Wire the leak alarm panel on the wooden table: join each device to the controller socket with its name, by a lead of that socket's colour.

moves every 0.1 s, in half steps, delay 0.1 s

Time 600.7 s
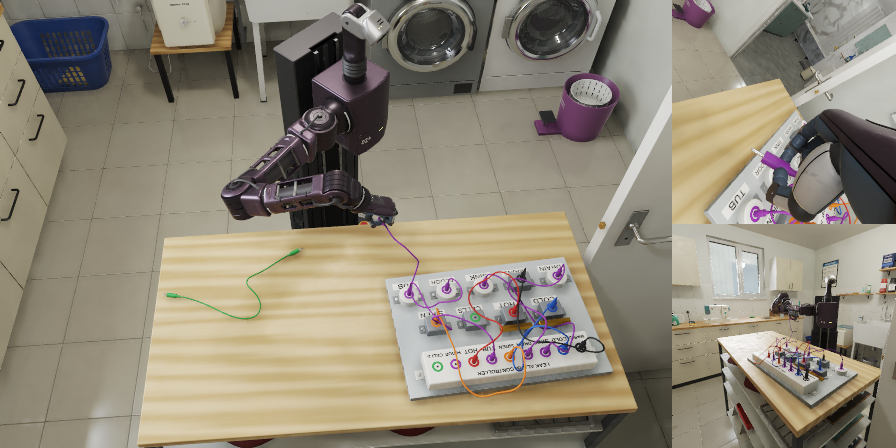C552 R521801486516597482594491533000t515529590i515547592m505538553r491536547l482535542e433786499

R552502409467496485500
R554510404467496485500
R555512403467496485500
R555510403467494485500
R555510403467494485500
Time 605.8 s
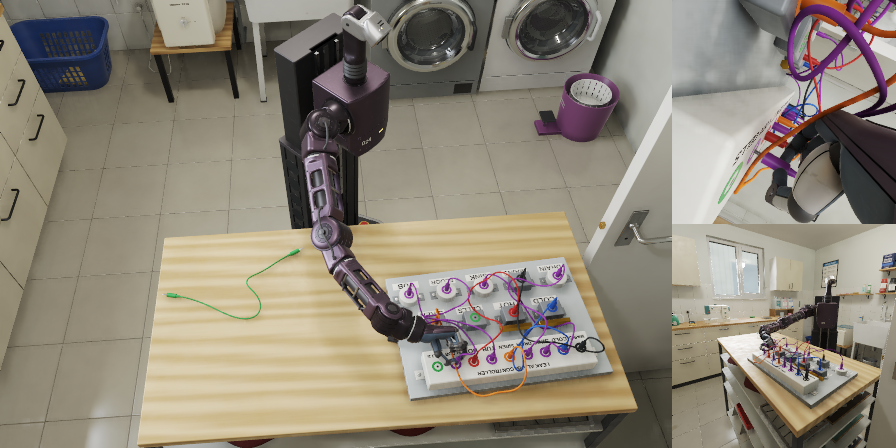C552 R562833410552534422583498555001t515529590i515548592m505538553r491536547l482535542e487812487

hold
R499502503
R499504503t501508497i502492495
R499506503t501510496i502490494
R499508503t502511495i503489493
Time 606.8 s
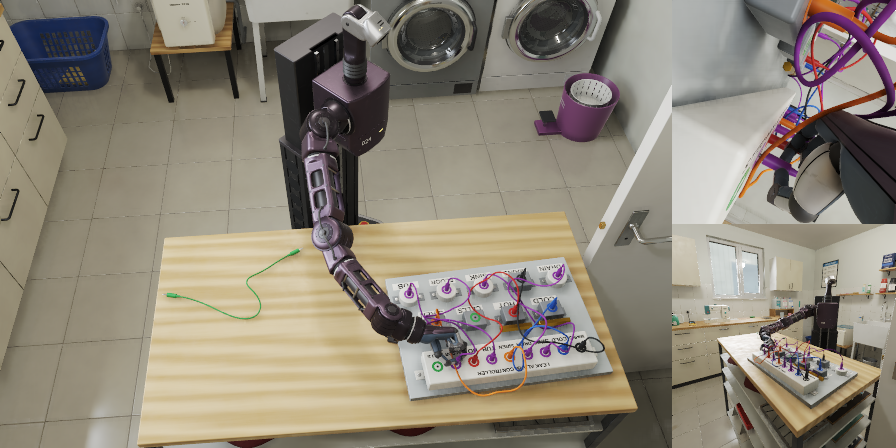C552 R562834410553534422583498555000t514529590i515547591m505538553r491536547l482535542e488813488

R500502500t502508496i502492495
R500498500t500499500i500499500
Rt500498500i500502500
R499498503t500496500i499504500
R499492503t500496500
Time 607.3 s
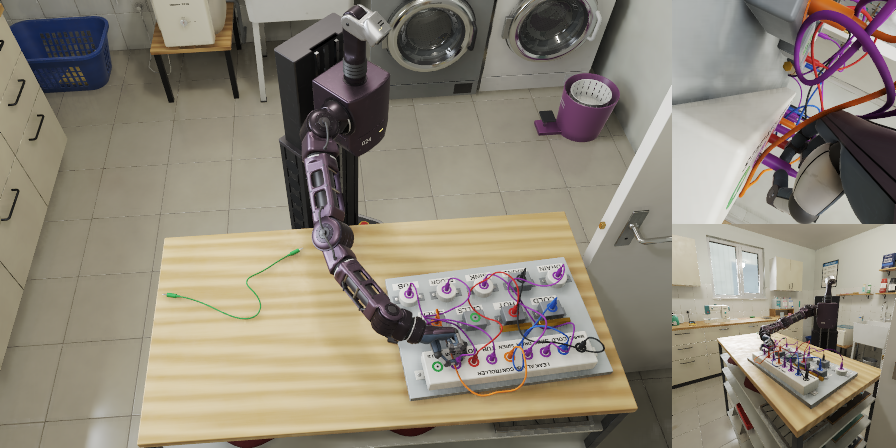C552 R562834410552534422583498555003t514528590i515549592m505538553r491536547l482535542e488812488

R499484506t500497500
R500478507t500499500i499502500m500499503r500500501l500499501e485488495
R500480507i500502500m500500505r500498505l500498504
R499486506i500502500m500500505r500499504l500499503
Rm500500505r500498505l501499505
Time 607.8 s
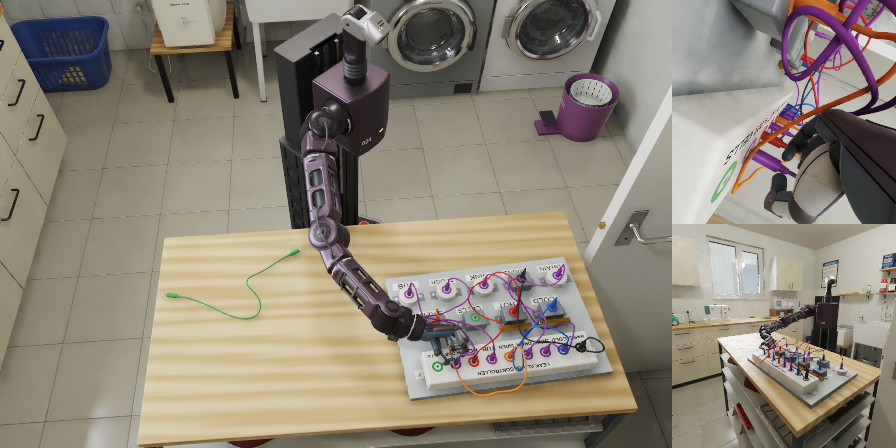C552 R562831410552534422583498555008t514525590i515553592m505537555r491536548l481534544e485811487

Rt501500501m500500504r500499504
R502498503m500499504r500499504l501499503
Rr500500502
Rt500505500i500495500r500500501l500500502
R504496500r500500501l500500501
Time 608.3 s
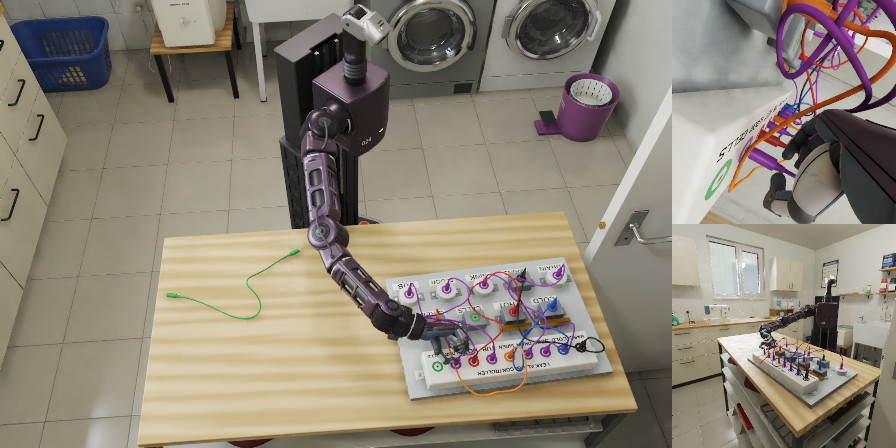C552 R562831410552534422583498555008t515525591i515554592m505536562r491534555l482533549e485811487

Ri501495500
Ri501495500
R501498502t500496500i501495500
Ri500495500
Rt500499500i500499500
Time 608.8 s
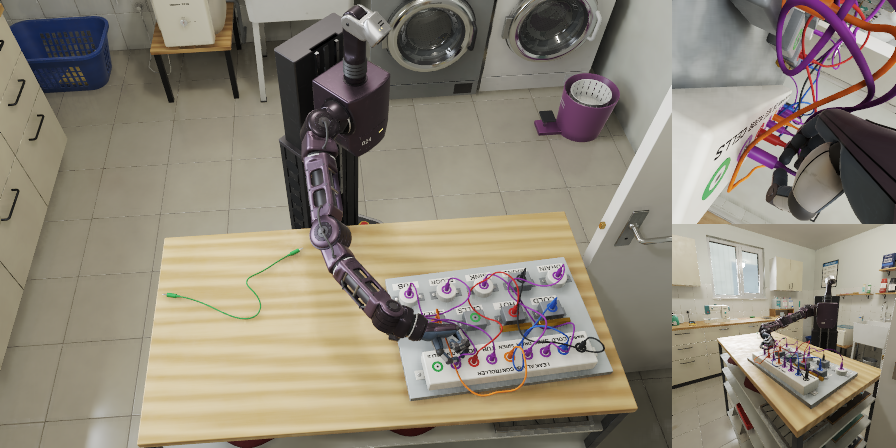C552 R562830410552534422583498555000t515529591i516547592m505536562r491534556l482533550e486810487

Rt501508497i501494496m500501499r500500499l500500499
Rt502516492i503488491m500500498r500500497l501500498
Rt502519489i503485488m500500497
Ri503485489m500500497l501500498
Rt502516491m500500497r500500498l501500498
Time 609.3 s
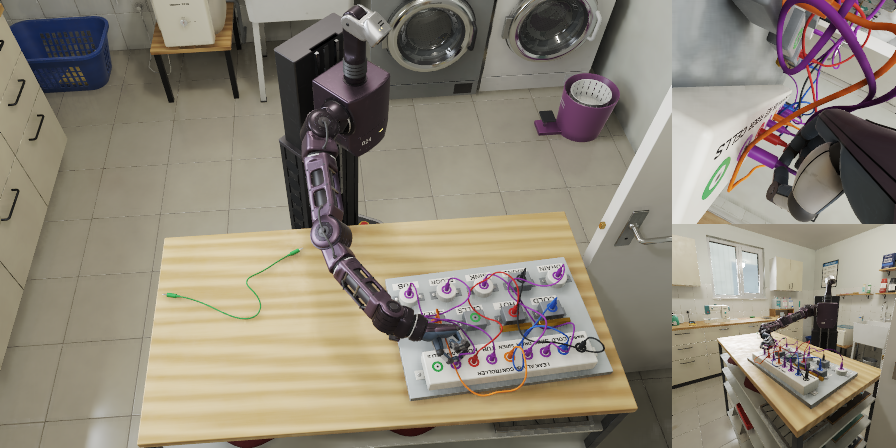C552 R563830410552534422583498555000t515531589i516544590m505536560r492534553l482533548e487810487

Ri503485490m500500497r500500498
R498498504t502516491r500500498l500500498
R496498505i503484489m500500497r500500498l500500498
R496502505
R498508504t502517490m500500498r500500498l500501498
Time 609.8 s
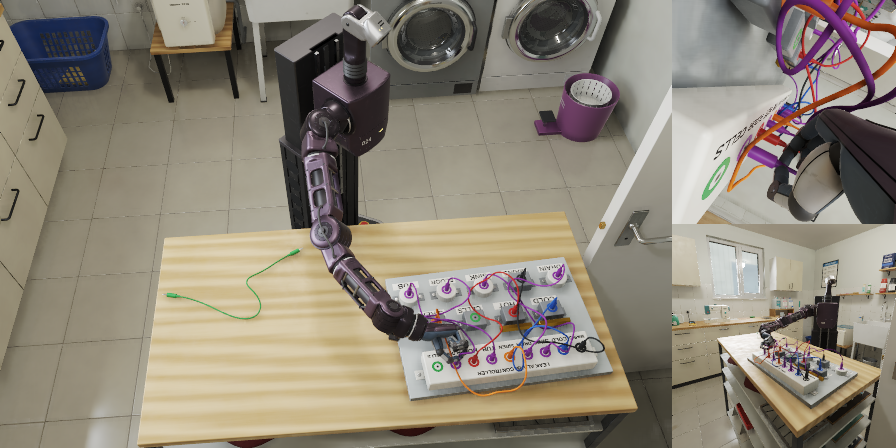C552 R562830410552534422583498555000t515531589i516544591m506536556r492534551l482533546e486810487

R499512503
R501514502m500501498r500501498
R500518500
R500520500
hold
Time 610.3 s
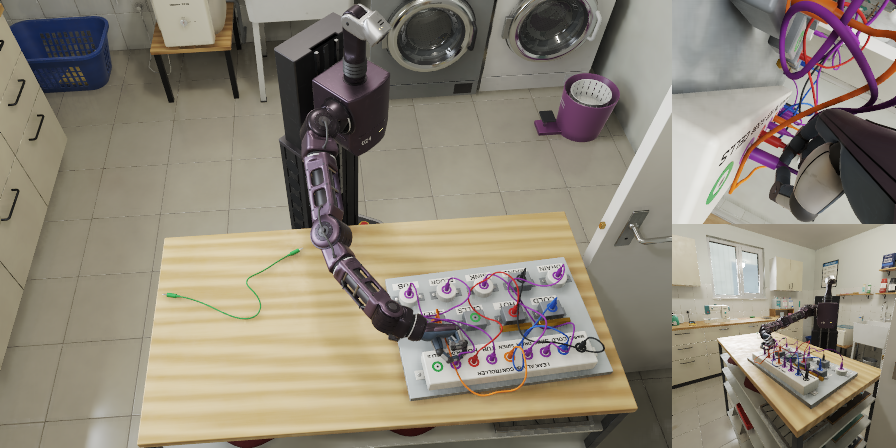C552 R562831410553533422583498555000t513532589i516544591m506537553r492534548l482534544e487811487

hold
hold
R499518498
R497520499
R497520499
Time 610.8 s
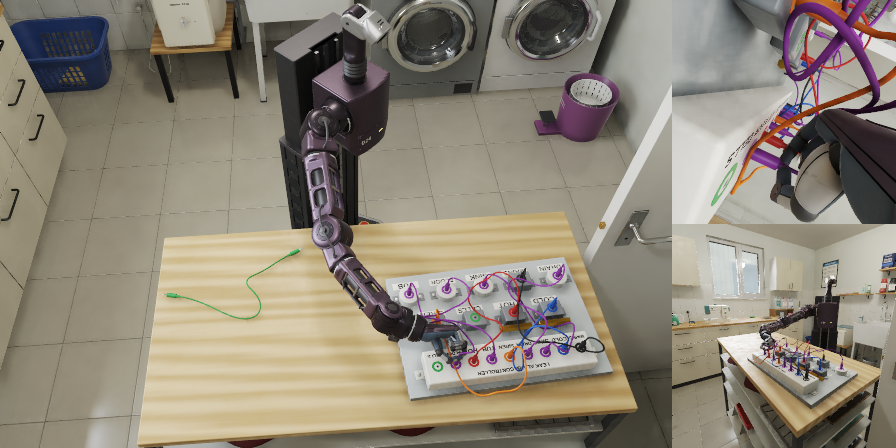C552 R562832410553533422583497555000t512532589i516544591m506537553r492534548l482534544e488811487

hold
R499516498
hold
hold
hold
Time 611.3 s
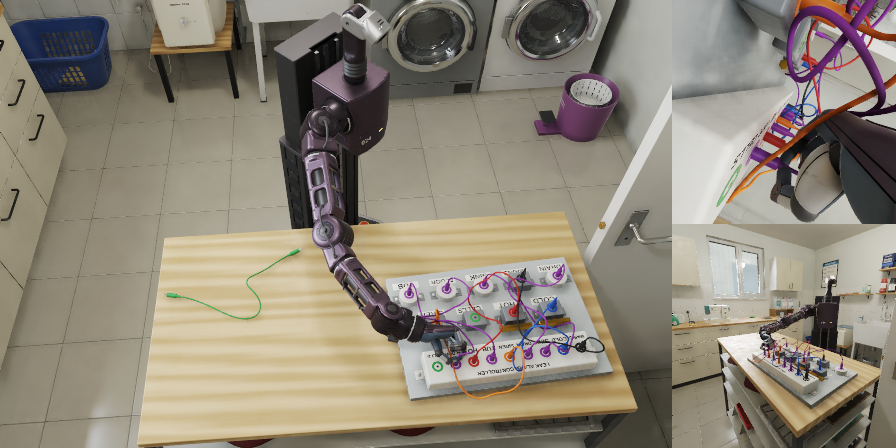C552 R562832410553533422583497555000t512532589i516544592m506537553r492534548l482534544e488811487

R500504500t504514492i503485489m500500501r500501500l500501500
R500496500t503505497i501495495m500500504r500500503l500500502
R500494500t502495501i499508499m500500505r499501504l500501504
Rt501490503i498512500m500499508r500499506l500499505
R496494509t500489503i498513501r500499504l500499503
R490490518t500493501i499507501r500500502l500500502
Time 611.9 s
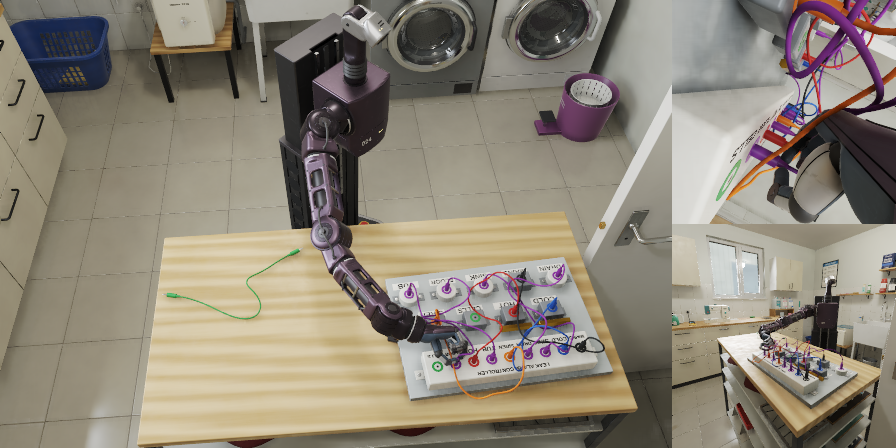C552 R562832409552534422583498555003t514528590i515551591m506537558r491535552l482534547e487811487

R480488529t500498499i500502500m500500502r500500502l500500501
R476482538
R475474543i500499500
R477462542
R481444535e443466500
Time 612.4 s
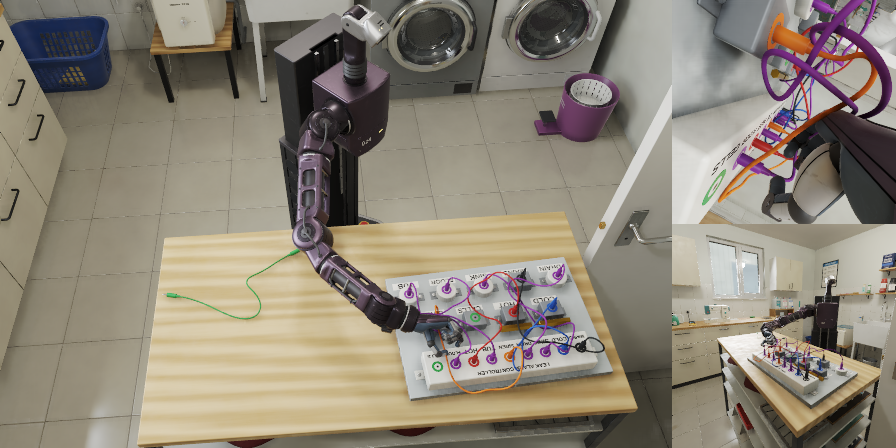C552 R558829416552534422584498555012t514522590i514557591m506536563r492534556l482533549e473812487

R487430524e462456495
R492418514
R498416508
R500432504
R499454503
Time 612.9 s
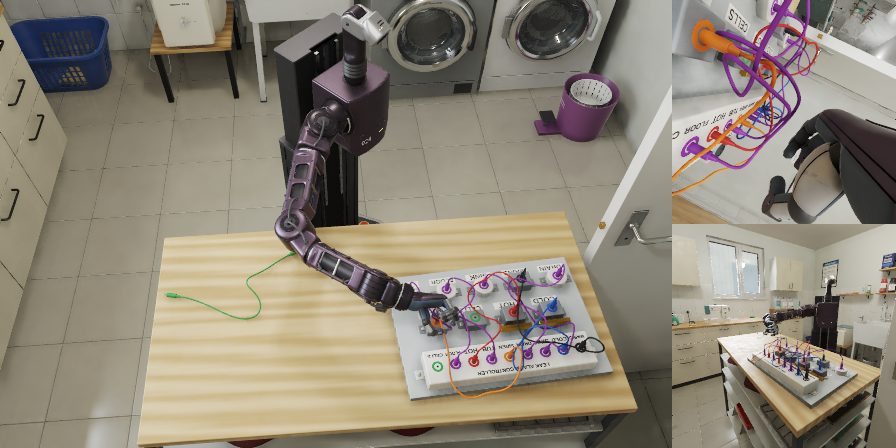C552 R555812421552534422584498555012t514522590i514557592m506536563r492534556l482533549e465802486

R499474503
hold
hold
hold
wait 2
R490500506
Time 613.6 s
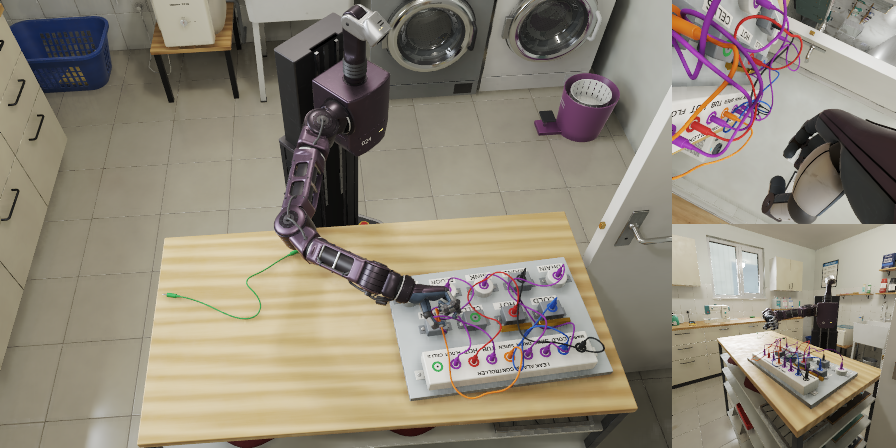C552 R555806421552534422583498555012t514522590i514557592m506536563r492534556l482533549e465800486

R476500510500504500500
R451500516502510499500
R430502524503516498500
R408504530505524497500
R397506535505532497500
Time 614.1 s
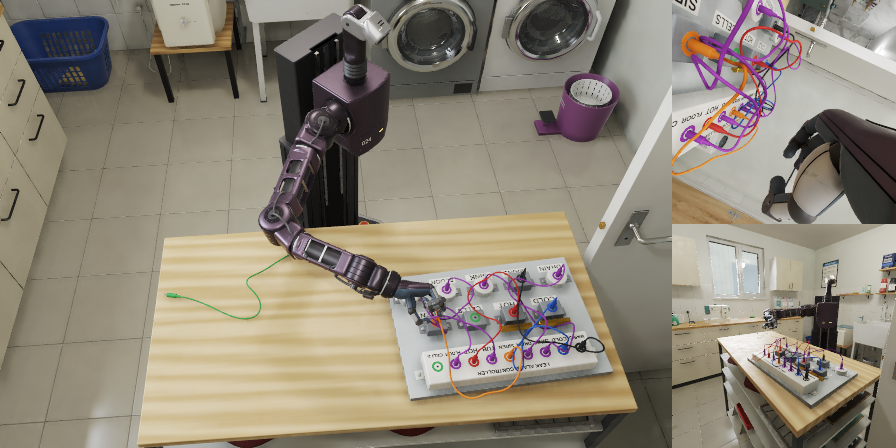C552 R544807424546535418588497548012t514522590i514557592m506536563r492534556l482533549e455798488

R389508537507536496500
R392508538509536495500
R391508536510538494500
R391506536510540494500
R393506535509540495500
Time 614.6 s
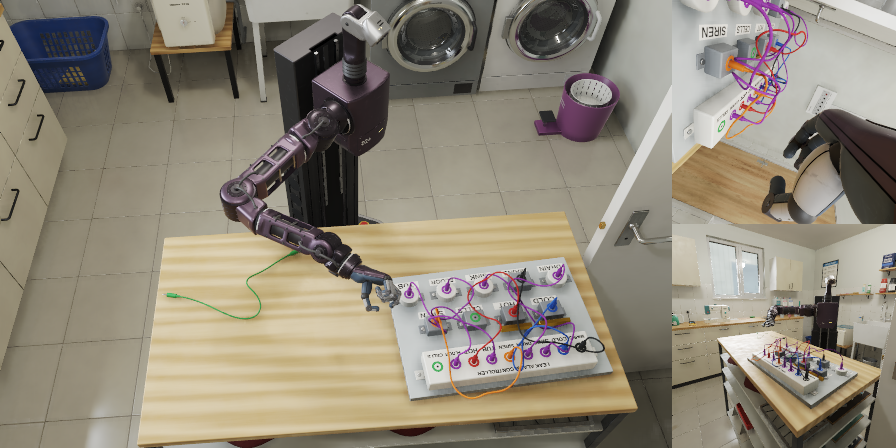C552 R515809432521539410598491519012t514522590i514557592m506536563r492534556l482533549e430790501

R392508534509540495500e436480568
R392508534509540495500
R391508532509540495500
R391510532509540495500
R391508532509540495500
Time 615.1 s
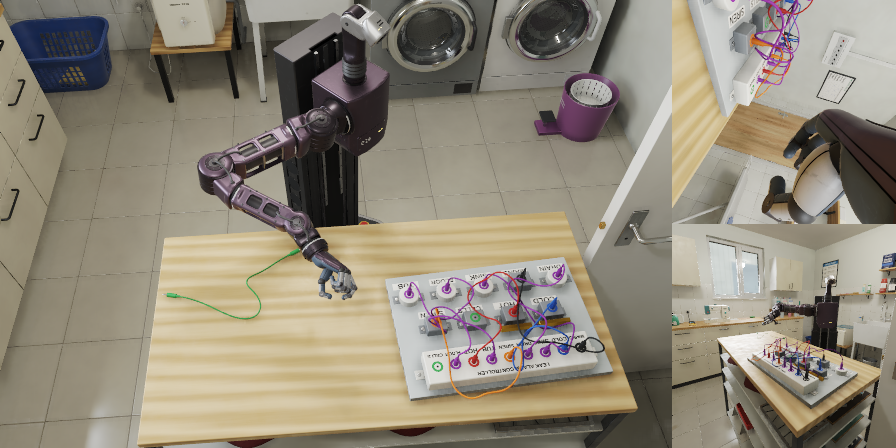C552 R487811440492545411598486484012t514522590i514557592m506536563r492534556l482533549e415784518

R392508531509540495500
R391508529510540496500
R391510529510540496500
R390508530510540496500e479494569
R391508529507540496500e481498568
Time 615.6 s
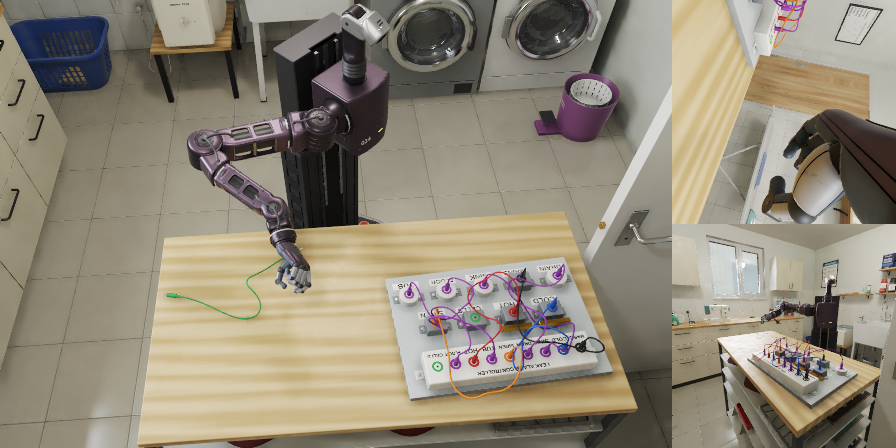C552 R458814448465552422586484451012t514522590i514557592m506536563r492534556l482533549e406781537

R391508529507540496500e484498566
R391508529510540496500e488494561
R391508529510540496500e492490556
R390508528509540495500
R388508529509540495500
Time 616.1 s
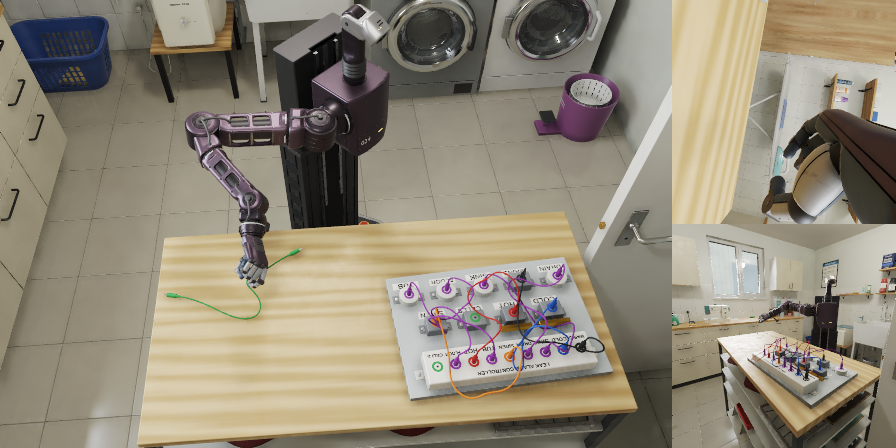C552 R430816456444559441564486425012t514522590i514557592m506536563r492534556l482533549e403780553

R390508528510540496500
R390508528510540496500
R390508528507540496500
R390508528507540496500
R395512527510540496500
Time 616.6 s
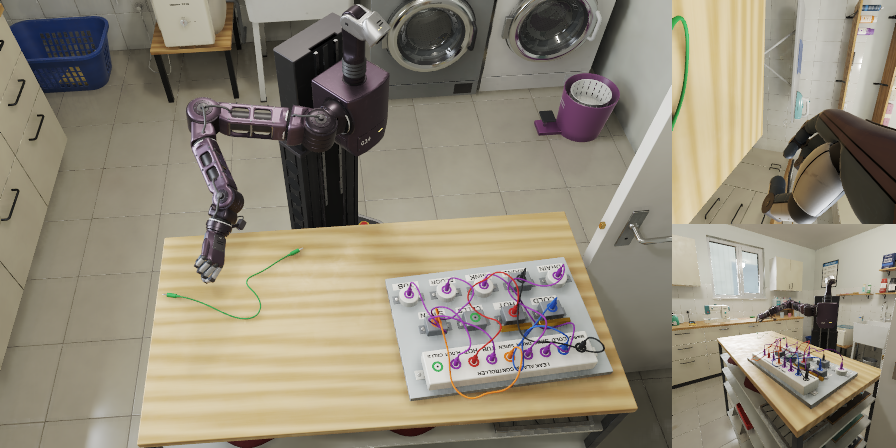C552 R401819464431565467535489407012t514522590i514557592m506536563r492534556l482533549e403776562

R402520525510540496500e500500496
R420538519509540495500e497518483
R439558512507540496500
R465580505508538498500
R486592499508534498500
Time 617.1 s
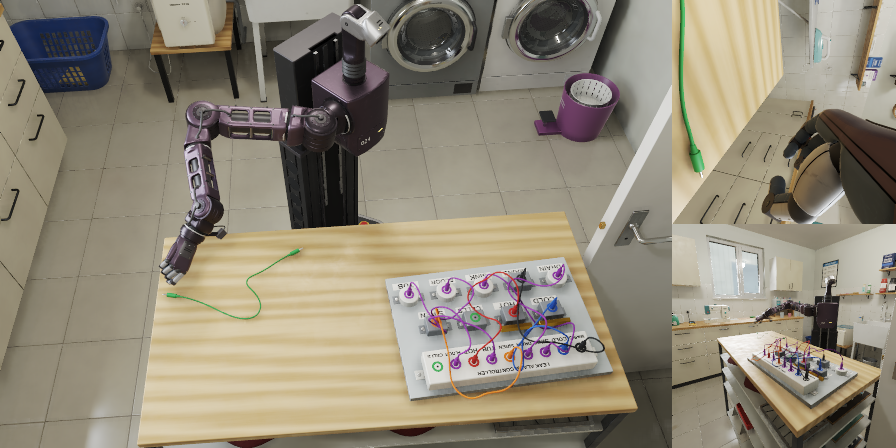C552 R380828470428569496501495400012t514522590i514557592m506536563r492534556l482533549e403778560

R499588498505526497500
R503574498503520498500
R504548500502512499500
R504528500502506499500
R504512500
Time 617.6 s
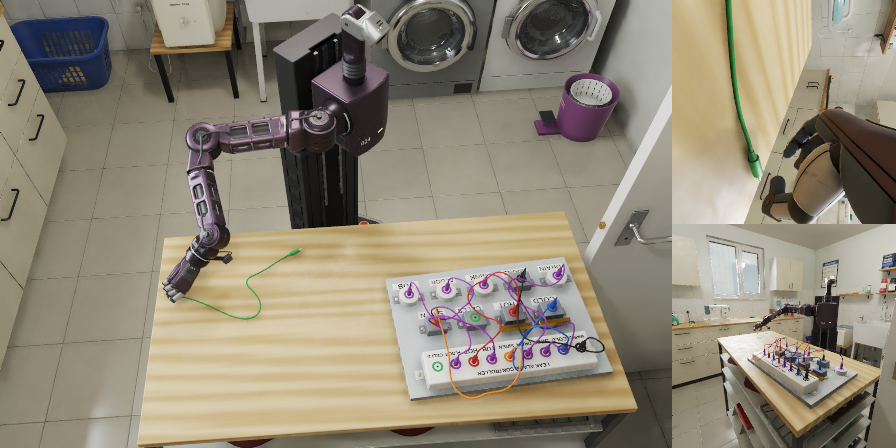C552 R379846470430571512482499402012t514522590i514557592m506536563r492534556l482533549e403787550

hold
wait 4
R503500498
hold
hold
hold
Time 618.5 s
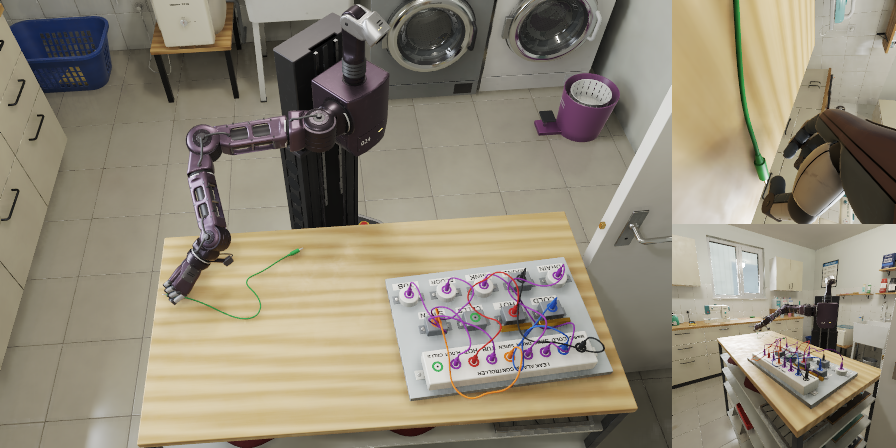C552 R379848470431571512482500402012t514522590i514557592m506536563r492534556l482533549e403788549

R497504499501500502500t500501500l501499501
R492514498t500503499i500497499m500500499r500500499l501499500
R491524496t500501500i500499500m499500500r500499500l500500501
R492528498t501504499i501495498m500500499r500500499l500500499
R497524499t500500501i500500501m500501500r500500501l500500501
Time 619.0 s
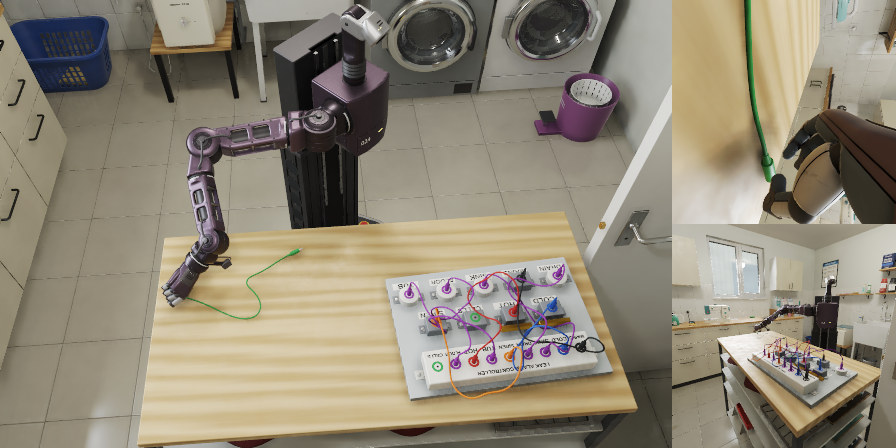C552 R377851470430570513482500402009t514523590i515555591m505536562r492534555l482533550e403789548

R500516500t500504499i500496499m500500499r500500499l500500499
R503508501t500499501i500502501m500500501r500500501l500500501
hold
hold
hold
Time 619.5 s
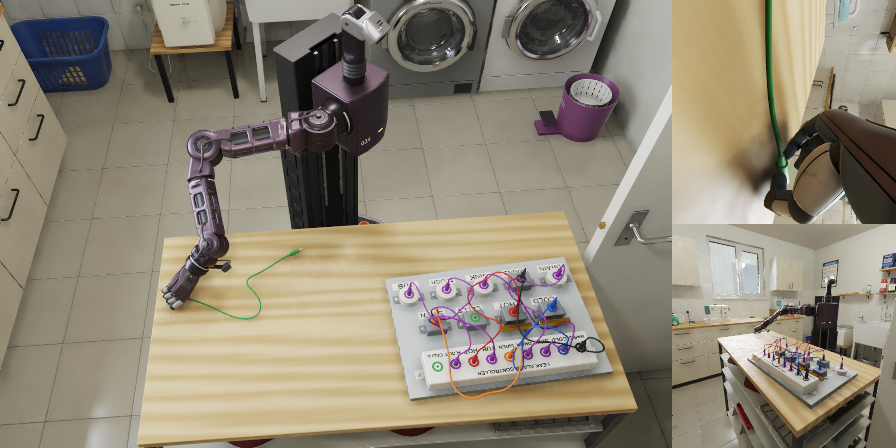C552 R377854470430570513482500402007t514525590i515554591m505536562r492534556l482533550e403791547

Ri499500500r500500499
R504500500t500504500i500496500
R506500501
Ri501495500
Ri501495500
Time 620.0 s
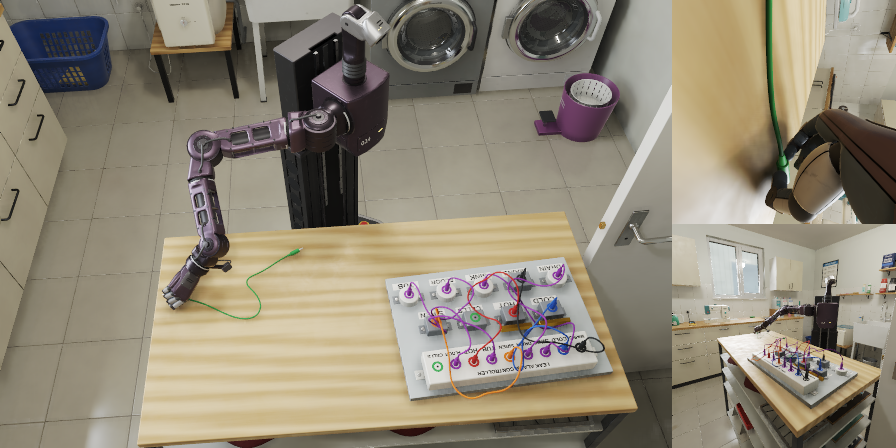C552 R377854470430570513482500402004t514528590i515552591m505536563r492534555l482533551e403791546

hold
Rt501497500i500499500
Rt501502498i501496498m500500499r500500499l500500499
R501494502t501509495i501491495m500500497r500500498l501500498e499502503
R503482501500498500500t502514492i503486491r500500497e499498506
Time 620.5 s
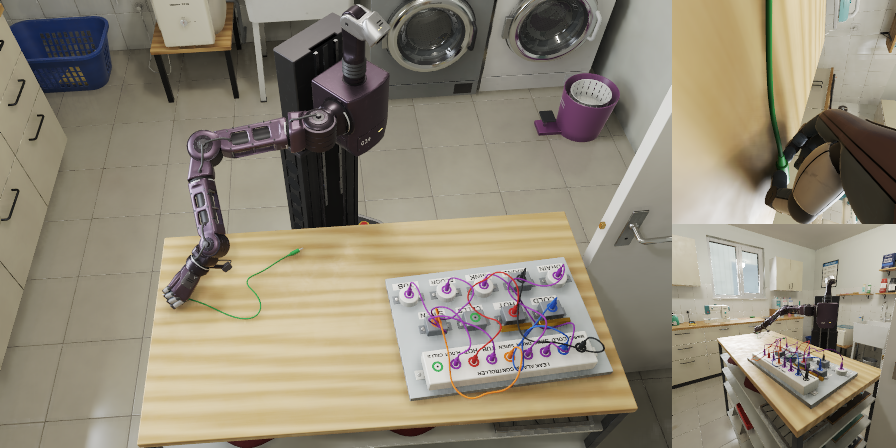C552 R377854470430570513482500402002t515528590i516549591m505536562r492534555l482533550e403791547

R506460499500498496500t501512494i502489493m500500497l501500498e496488512
R512438497499498491500t501509497i502491496m500500497r500500498l501500498
R522418494499498487500t501507498i500493497r500500498
R536406490497496483500m500500497r500500498l500500498
R552404482496496479500r500500498l500500498
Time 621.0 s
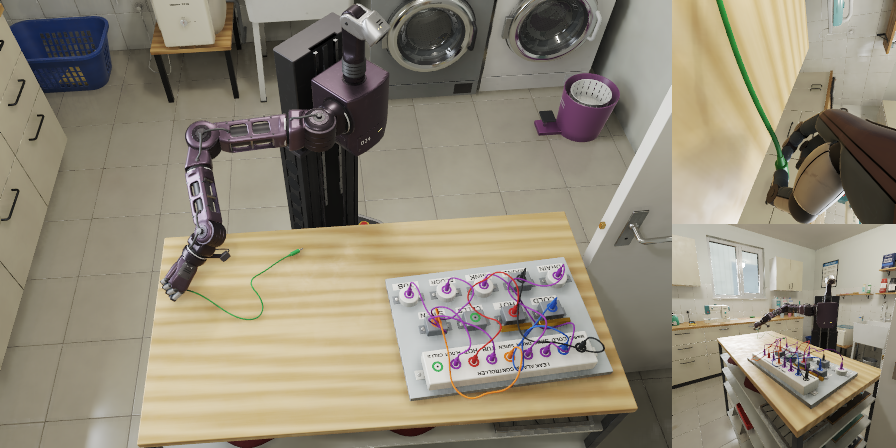C552 R380841469435575511484501401001t514528590i516549592m505536557r492533551l483533547e403786550

R566406478497494476500t501508496i501491495m500500497r500500498l500500498
R576410475498494473500t501510494i502490494r500500498l500500498e504480488
R580416474496494474500t502512493i503489493m500500498r500501498
R584426472496494474500t502514492i503487492m500501498l500501499e508478471
R589440469497496476500t502515491i503486491l500501499e513464464
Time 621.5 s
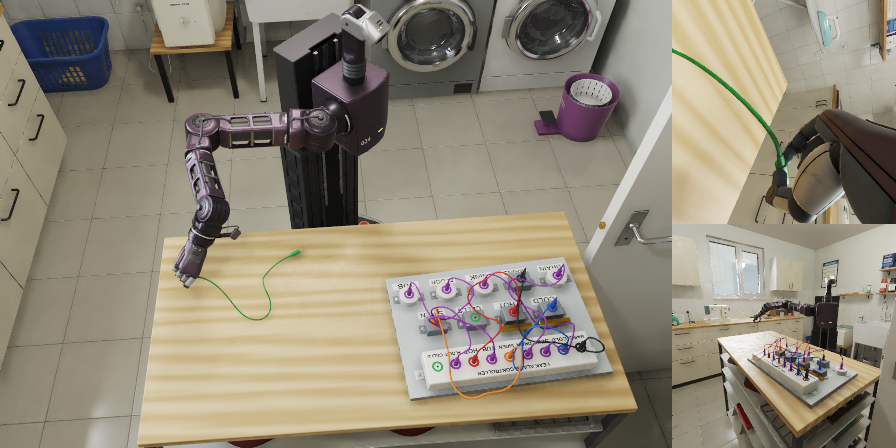C552 R397819463452588505489500401001t515528590i515548592m506536554r492534548l482533544e403779550

R597458466499496475500t502516491i504485490m500501499r499501499e518458456
R605474464498494473500t502514492i503487492l500501499e520462452
R608486462498494473500t501509495i502491495e521474450
R610494461498494473500t501508496i502493496r500501499
R611496460498494473500t501510495i502491495
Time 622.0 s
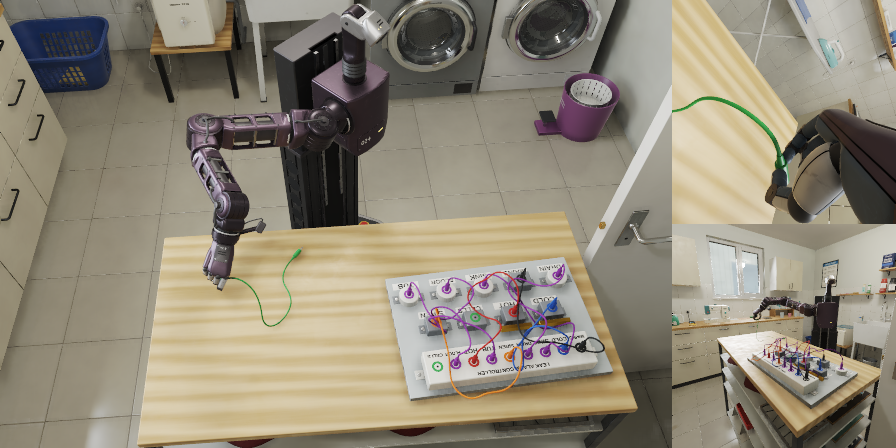C552 R422811454472596502493500400002t515528590i516548592m505538553r491535547l482535543e407770539

R612496461498494473500t501511494i502489494e525504438
R612496461499494475500t501513493i501488492r500501500e528504438
R612496461500496474500t502514492i503487491
R612496461499496472500t502516491i504485490
R611496460498494473500i503485490
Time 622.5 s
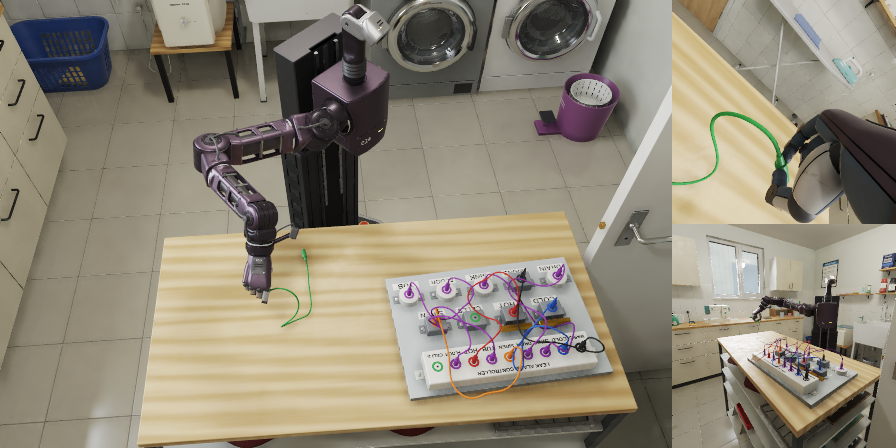C552 R450811444494600501498501400002t515528590i515548592m505538553r492536547l482535543e413772524

R610498461499494475500
R611498463500494474500t501514492i503487492
R611498463500494474500t501515491i503486491
R612496461499494472500t501514492i503487492
R610496461499496472500t501515491i503486491
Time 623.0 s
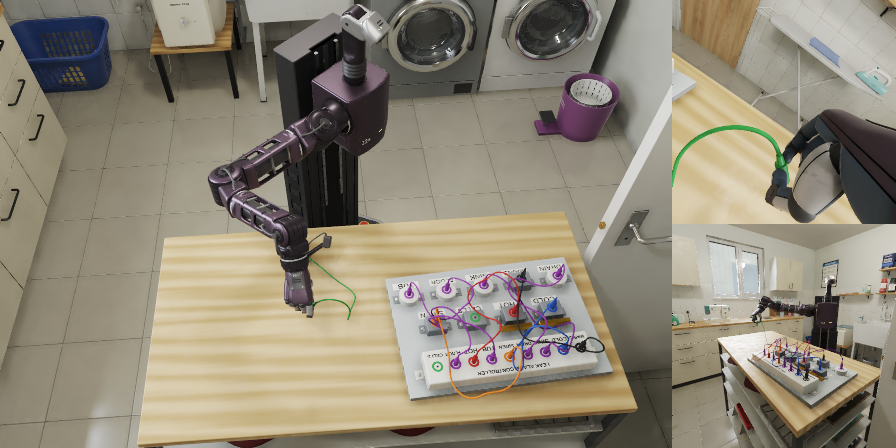C552 R478810434516599502503501400002t515528590i515548592m505538553r492536547l482535543e424783507

R612496461500496474500t502514492i503487492
R611496463499494475500t502515491i503486491e575536447
R611498463499494475500t502516490i503485490e576528456
R611498463500496474500
R611498463502496473500
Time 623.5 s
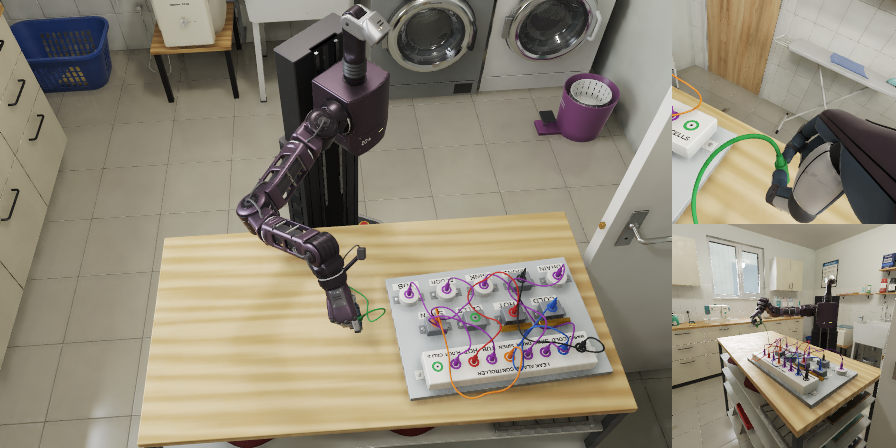C552 R506810424538593503508501400002t515528590i516548592m505538553r492536547l482535543e442793493

R610498461500494474500
R610498461500494474500
R606502463500496474500
R601508466502496473500
R584522472501496476500
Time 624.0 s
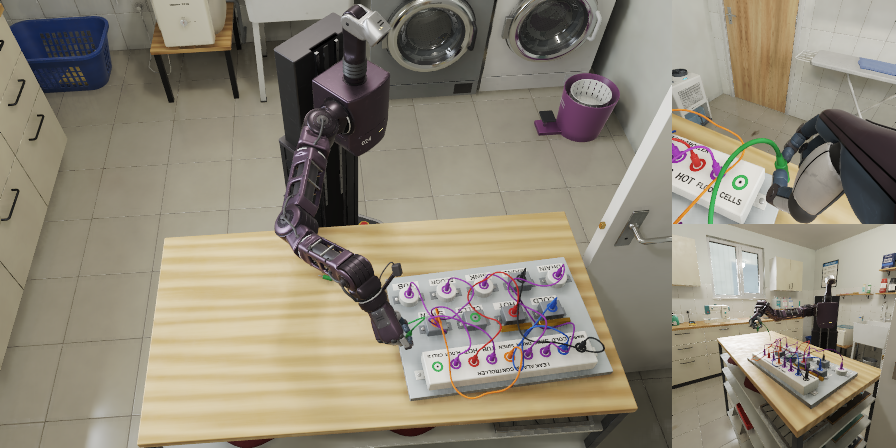C552 R533810414557582508513501401002t515529590i516548592m505538553r492536547l482535543e466798485

R562538478501496478500
R537552487499498484500
R516562495500500488500
R504560500500500493500t502511494i502489493l500501500
R501552502t501506497i500493496
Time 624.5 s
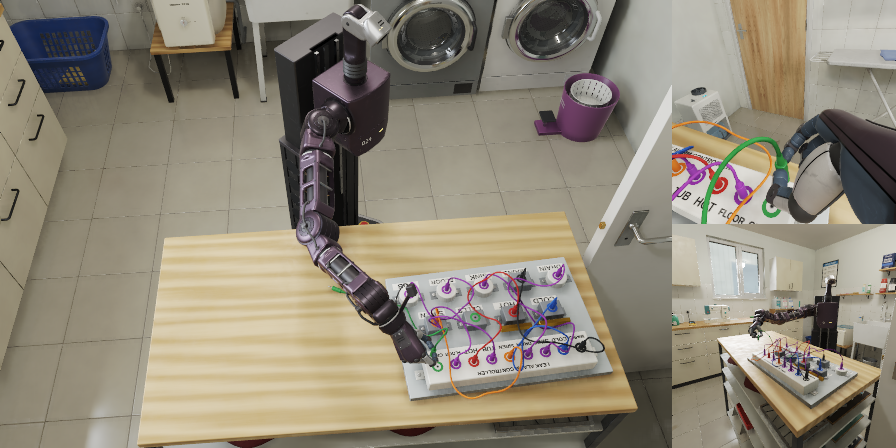C552 R545821409568573510515500401002t515529590i516549592m505538553r492536547l482535543e478803485

R499538503
R500526504
R499514503
hold
hold
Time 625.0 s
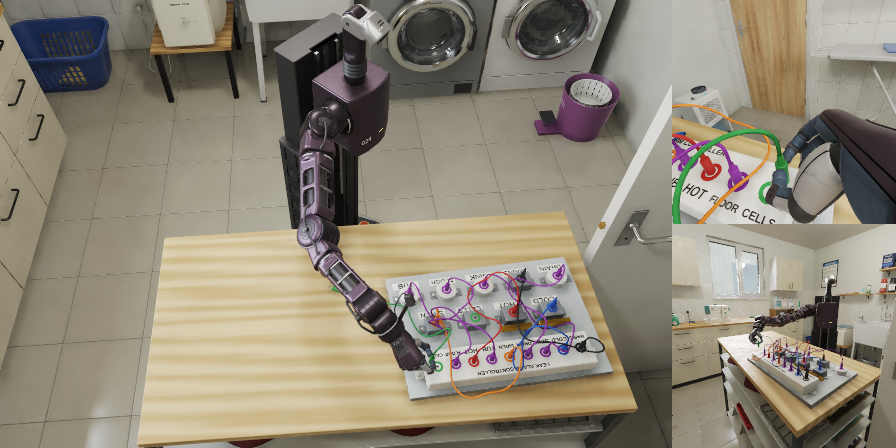C552 R545829409569572511515500401002t515528590i515548592m505538553r492536547l481536543e479808486

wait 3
R499498506
R497496507
hold
hold
R500498504
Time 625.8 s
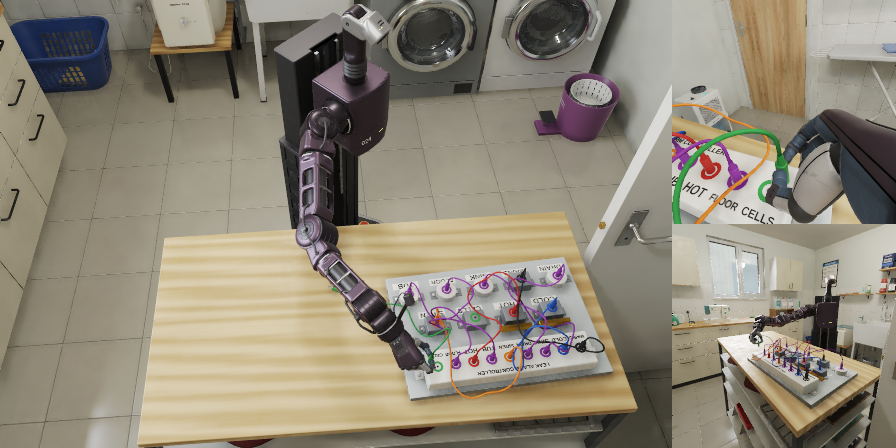C552 R545829410569572511515500401002t515528590i515548592m505538553r492536547l481536543e478808486

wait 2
R507502503499500498500
R515508505498500497500
R525514506498500497500
R528518507497500495500
R520516506
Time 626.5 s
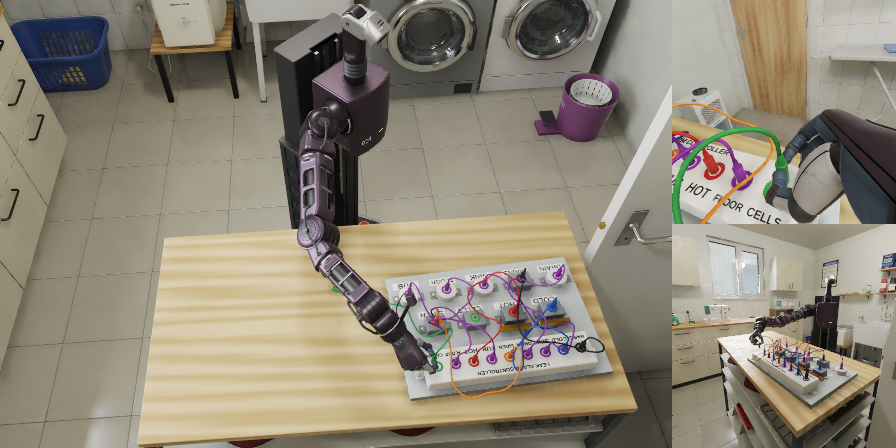C552 R548830410570571510515499401002t515528590i515548592m505538553r492536547l481536543e479809486

R509512504
hold
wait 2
R500498504
R500500504501500502500
R499502503
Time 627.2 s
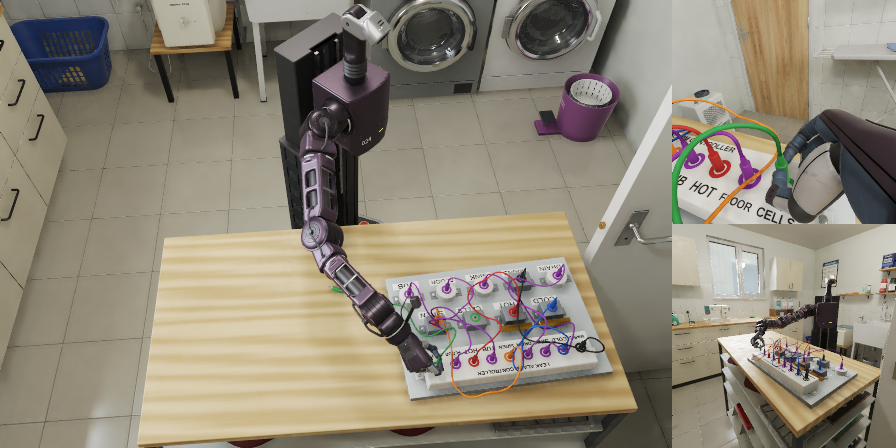C552 R550833410571570509515498401002t515528590i515548592m505538553r492536547l481536543e481811487

R501504502
R502506503
R500506504
hold
R499504503t500509495i502492495
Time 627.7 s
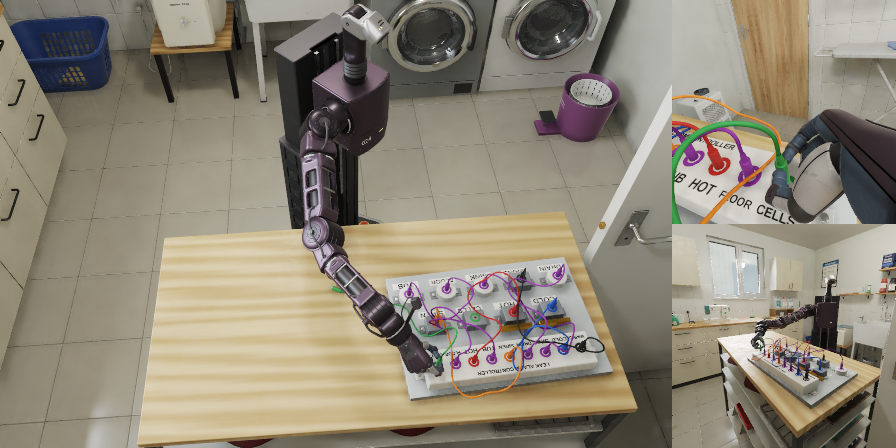C552 R551834410571570510515498401002t515528590i515548592m505538553r492536547l481536543e482811487

Rt500510495i502490494
Rt500512494i502489493
Rt501514493i503487492
Rt501515492i502486491
Rt502516491
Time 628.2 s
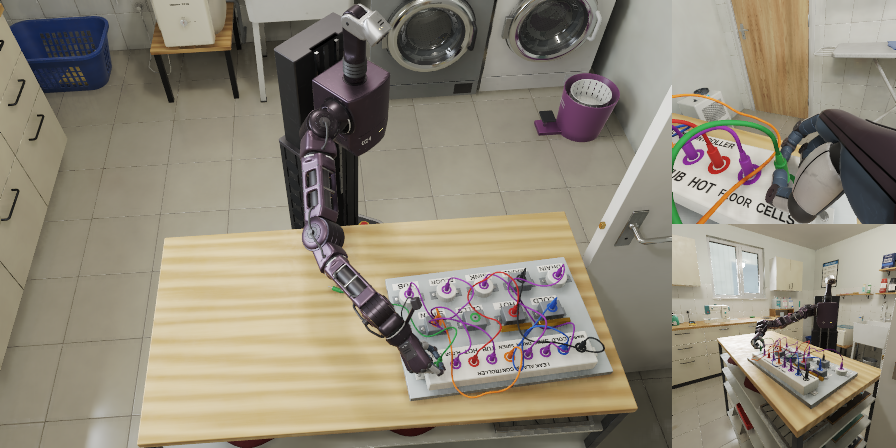C552 R551835410571570510515498401002t515528590i518548591m505538553r492536547l481536543e482811487

hold
Ri503485490
hold
R499504503
R499506503
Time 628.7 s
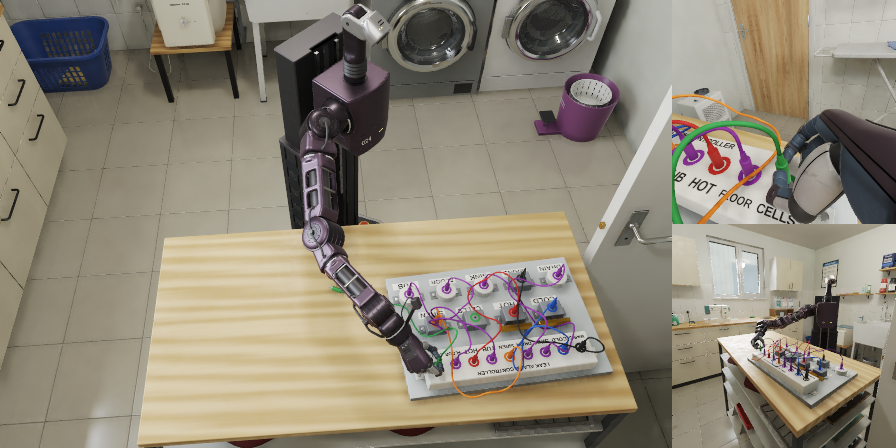C552 R551835410571570510515498401002t514528590i516548591m505538553r492536547l481536543e482811487

R499510503
R498512501
R499514503
R499514503
hold
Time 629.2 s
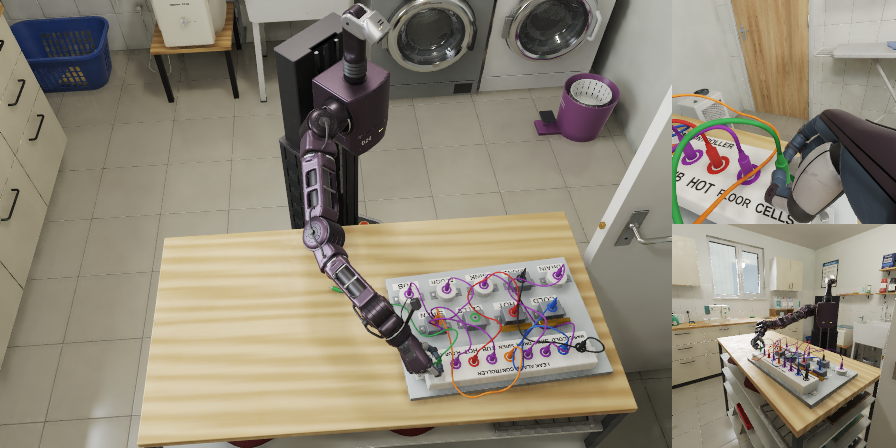C552 R551835410571570509515498401002t516528590i515548591m505538553r492536547l481536543e482812487

R499508503499500503500
hold
hold
hold
hold
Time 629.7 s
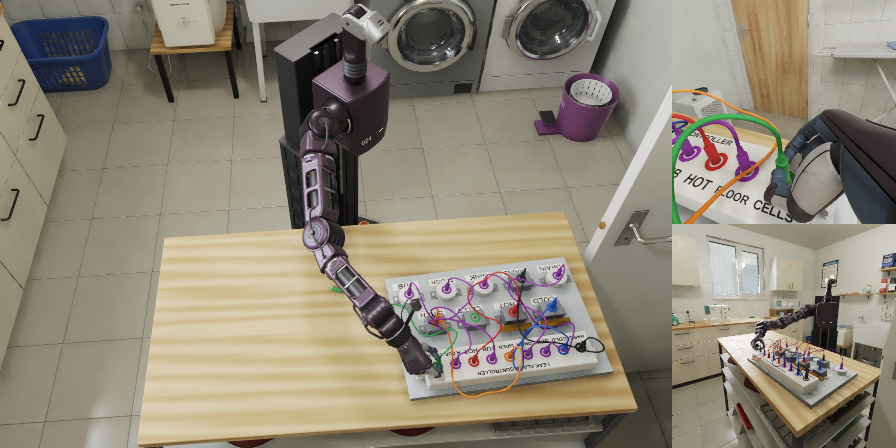C552 R550836410570571509515498401002t516528590i515548591m505538553r492536547l481536543e482812487

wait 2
R502506503
hold
R502508503
R501510502
hold
